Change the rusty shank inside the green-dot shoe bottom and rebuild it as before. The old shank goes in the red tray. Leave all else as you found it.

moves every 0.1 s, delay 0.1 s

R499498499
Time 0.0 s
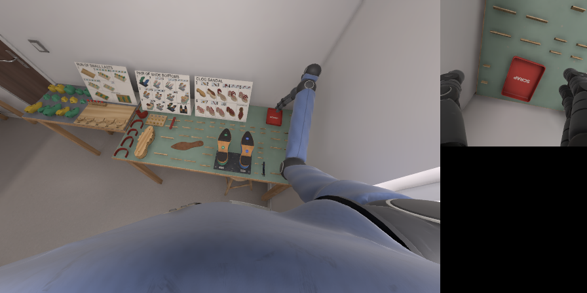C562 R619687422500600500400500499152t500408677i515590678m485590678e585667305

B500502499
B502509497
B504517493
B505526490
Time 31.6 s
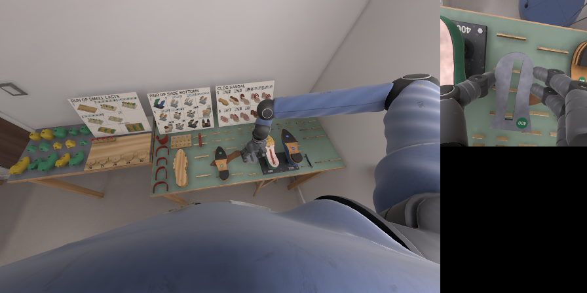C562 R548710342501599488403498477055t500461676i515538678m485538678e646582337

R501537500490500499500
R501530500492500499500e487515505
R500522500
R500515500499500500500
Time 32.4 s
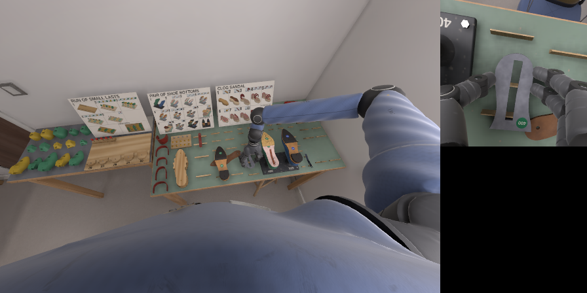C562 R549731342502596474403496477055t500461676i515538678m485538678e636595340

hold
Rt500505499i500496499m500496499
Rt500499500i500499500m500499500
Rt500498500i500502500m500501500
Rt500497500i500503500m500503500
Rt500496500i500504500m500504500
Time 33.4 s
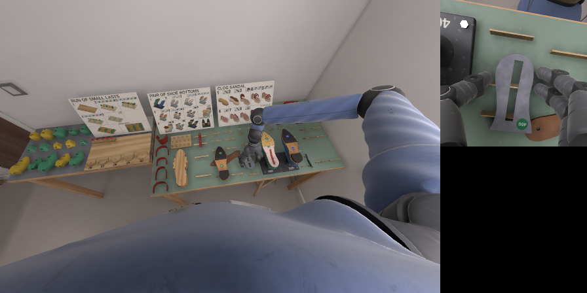C562 R549731342502597474403496478071t500453676i515546678m485547678e636595340

hold
R499499500500500500500
R499499500
Rt500501500
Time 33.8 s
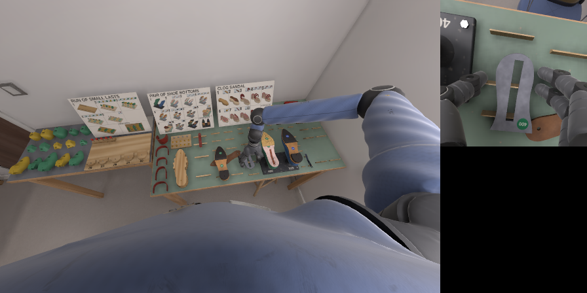C562 R549731342502597474403497478079t500446677i515548678m485548678e636595340

hold
Rt500503500
R499495499
R499487499t500504499
R498476499t500504499
R498466499
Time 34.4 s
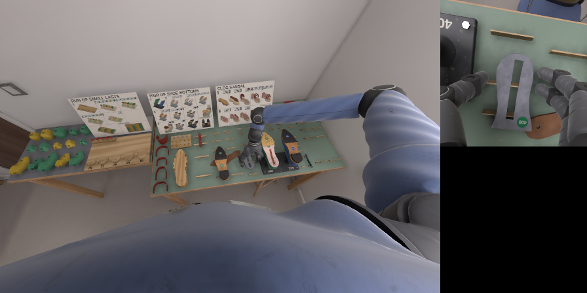C562 R549729342502597474403496478076t500449677i515548678m485548678e637594339

R498458499e507476503
R499454499e508473503
R498455499e505468506
R498458499t500499501e502459510
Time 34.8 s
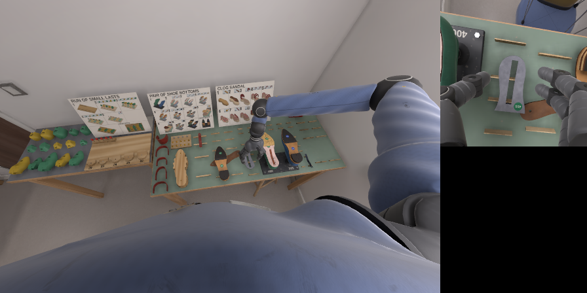C562 R548713342502597475403496478074t500451676i515548678m485548678e640585340

R498465499e497455513
R498473499e497466509
R499484498e498483504
R499493498
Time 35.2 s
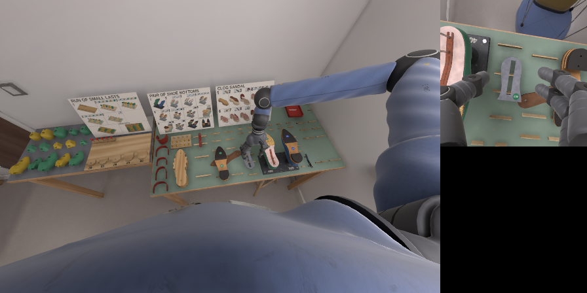C562 R548699342502597475403496478075t500450677i515548678m485548678e640569345

R500498499
hold
hold
Rt500498501i500502501m500502501
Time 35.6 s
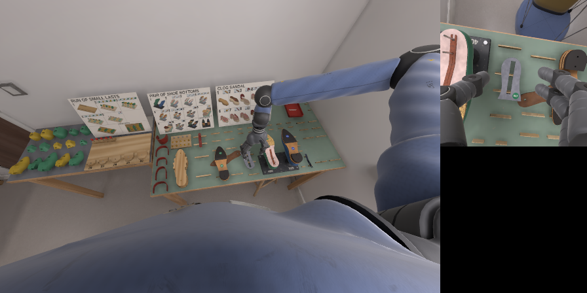C562 R548697342502597474403496478075t500450677i515548678m485548678e640567345

Rt500488503i500512503m500513503
Rt500473503i500527503m500527503
Rt500469500i500530500m500530500
Rt500475498i500528497m500528497
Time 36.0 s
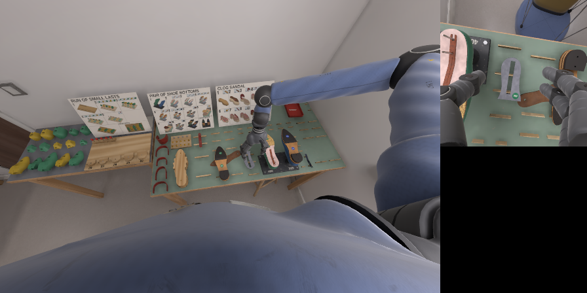C562 R548697342502597474403496478103t500436680i515561681m485562681e640567345

Ri500518497m500518497
Rt500490497m500509498
hold
Rt500497499
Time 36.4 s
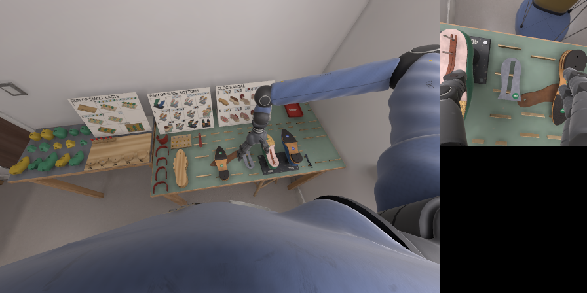C562 R548697342502597474403496478152t500411678i515590678m485590678e640567345

R501499499t500508500i500491500m500492500
R505499498502500500500t500513500i500488500m500488500
R508499498503501500500t500511499i500490499m500489499
R509499498503501500500t500509499i500490499m500490499
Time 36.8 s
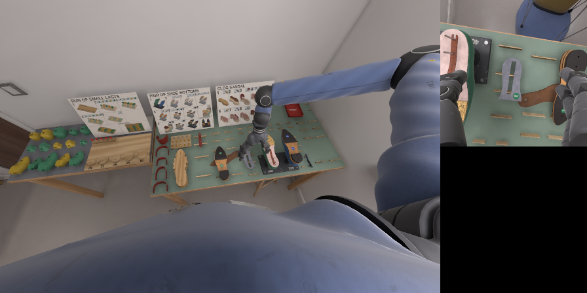C562 R549697341502597475403496478144t500416677i515582679m485582679e641567344

R510499498502501500500t500507500i500489500m500489500
R510499498503501500500t500506500i500488500m500488500
R509499499t500506500i500488500m500488500
R509499499503501500500t500507500i500489500m500488500
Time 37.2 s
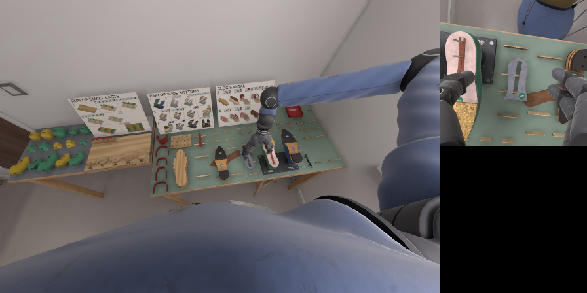C562 R554697341502598479402497479120t500426677i515569678m485568678e646567340

R509499499503501500500t500508500i500488500m500488500
R509499498503501500500t500508500i500488500m500488500
R509499498t500509500i500488500m500488498
R509499498503500500500t500509500i500488493m500488492
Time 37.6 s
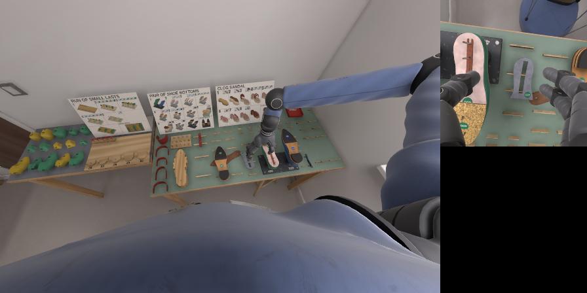C562 R558697341501598482402498480096t500435677i515554678m485553678e650566336

R509499498503500500500t500510500i500488488m500488487
R510499498503501500500t500509500i500488484m500488485e511496489
R510499499503501500500t500510497i500489489m500489490
R510499498503501500500t500512490i500490494m500490495
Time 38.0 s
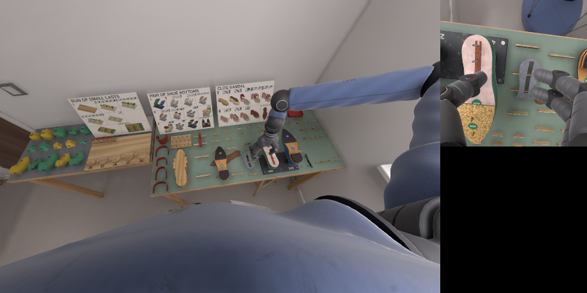C562 R562698341501599486402498481067t500447677i515537666m485536665e655565332

R509499498t500512486i500490498m500491499
R509499498502501500500t500512486i500494499m500495500
R509499499503501500500t500510491i500495500m500495500
R510499498503501500500t500508496i500497500m500497500
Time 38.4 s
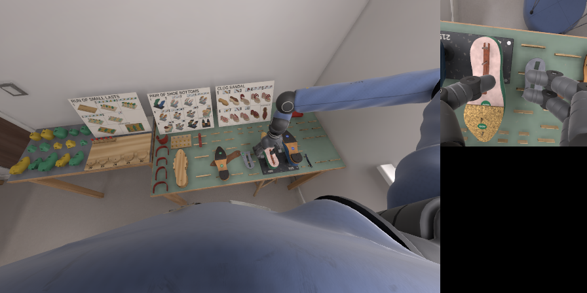C562 R566698341501599489402499482040t500463663i515526660m485525660e659565328

R509499498503501500500t500506499
R509499498503501500500t500505500
R509500499503501500500
R509500498503501500500t500504499i500498499m500498499
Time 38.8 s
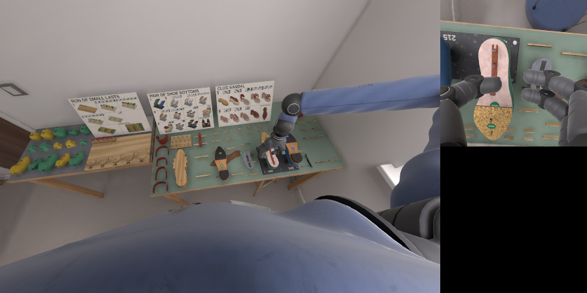C562 R571698341500600493401499484028t500472659i515523660m485522660e663565323

R509500498503501500500t500503500i500499500m500500499
R509501498504501500500t500501499i500499499m500499499
R509502498504501500500t500501500i500501500m500501500
R508502499
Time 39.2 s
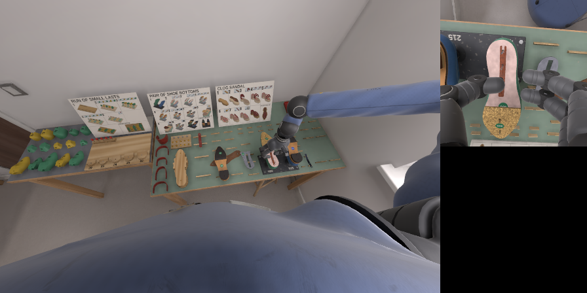C562 R575699341500600498401500485023t500476658i515522660m485522659e667565318

R506502499502500500500t500500501m500501501
R505503499
R504504499
R503504499
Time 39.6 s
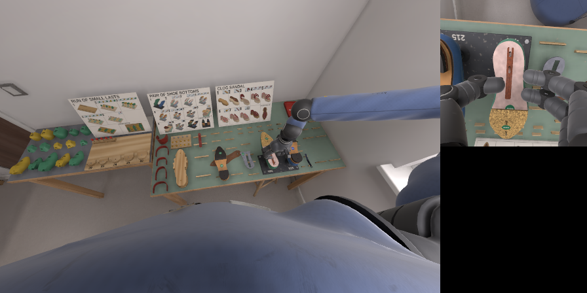C562 R578701341500600501401500485024t500476659i515522660m485523660e670566314

R502505499e502500497
R501506498
R500505499
R499505499
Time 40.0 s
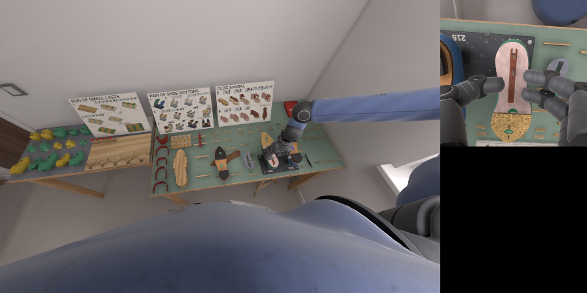C562 R580703341500600501401500485024t500476659i515522660m485523660e670566313

R499505499
R499506498
R499506499
R499506499
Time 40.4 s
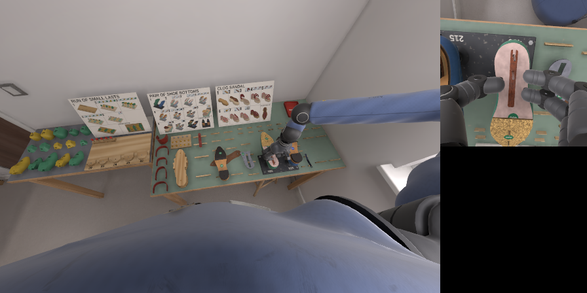C562 R580706341500600501401500485024t500476659i515522660m485523660e670568313

R499505499
R499505499
R499504499
hold
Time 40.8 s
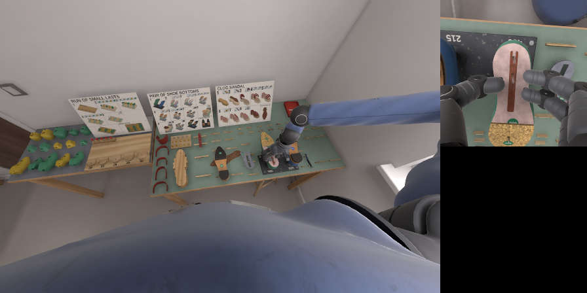C562 R580709341500600501401500485024t500476659i515522660m485523660e670569314

hold
hold
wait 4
R499502499
R499504499
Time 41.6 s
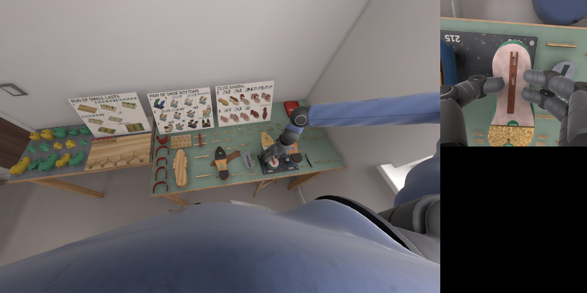C562 R580710341500600501401500485024t500476659i515522660m485523660e670570314

R499505499
R499505499
hold
hold
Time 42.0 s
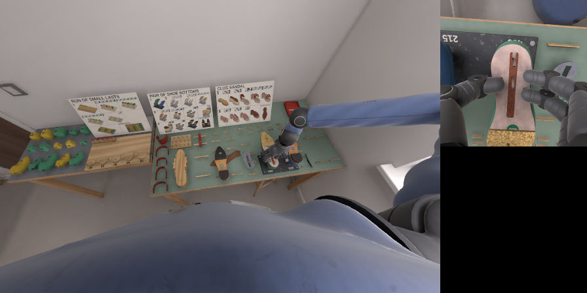C562 R580712341500600501401500485024t500476659i515522660m485522659e669571314

hold
Rt500505500i500496501m500497502
hold
Rt500505500i500495500m500496501
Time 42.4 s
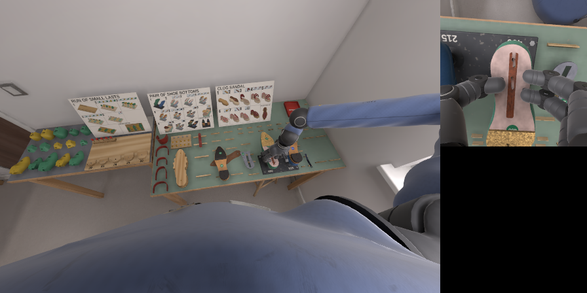C562 R580712341500600501401500485020t500478659i515521660m485521659e669571314

Rt500503500i500495500m500496501
Rt500503500i500495500m500496501
Rt500503500i500495500m500496501
Rt500503500i500495500m500496501
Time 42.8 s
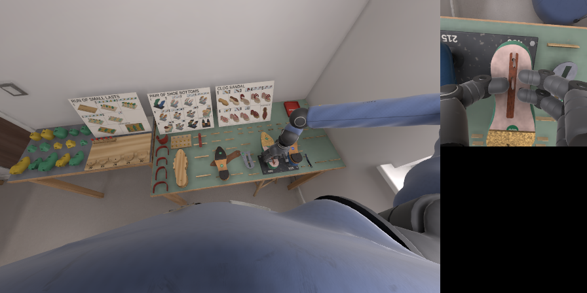C562 R580712341500600501401500485010t500482659i515515660m485516659e669571314

Rt500504500i500495500m500496501
Rt500504500i500495500m500497501
Rt500499500i500500501m500496501
Rt500501499i500499499m500500501
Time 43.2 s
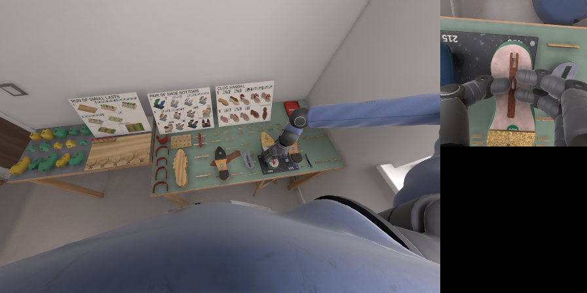C562 R580712341500600501401500485005t500485659i515512661m485512659e669571314

Rt500503497i500498498m500499499
Rt500503498
Rt500504498i500497499m500499500
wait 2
R499497499
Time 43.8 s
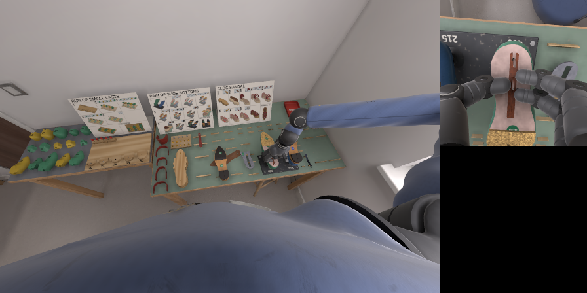C562 R580712341500600501401500485005t500484658i515512660m485512659e669571314

R499494499
R499491499
R499489499
R499485499e503490498
